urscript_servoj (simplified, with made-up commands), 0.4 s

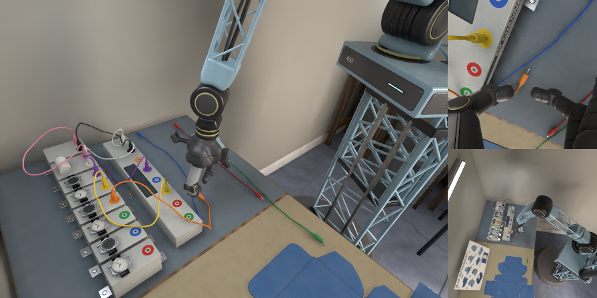R joints -15 56 -6 110 37 14 102, 658 129 50, 5 7 -100, -58 -81 -9, 27, tips 0 -26 158, 30 124 158, 0 24 160, -30 125 157. Torso joints 694. Base. Camera 756 662 612, -22 -76 -61, -97 21 9
servoj([-0.2631, 0.9722, -0.0967, 1.9174, 0.6451, 0.2366, 1.7801])
rq_move(210)
set_thumb([0.000, -0.026, 0.158])
set_index([0.030, 0.124, 0.158])
set_middle([0.000, 0.024, 0.160])
set_ring([-0.030, 0.125, 0.157])
set_torso([0.694])
set_base([0.000, 0.000, 0.0000])

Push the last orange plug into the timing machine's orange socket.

servoj([-0.2683, 1.0100, -0.0965, 1.8984, 0.6476, 0.2216, 1.7804])
set_thumb([0.000, -0.026, 0.157])
set_index([0.030, 0.125, 0.157])
set_middle([0.000, 0.024, 0.159])
set_ring([-0.030, 0.124, 0.157])
set_base([0.000, 0.000, -0.0003])
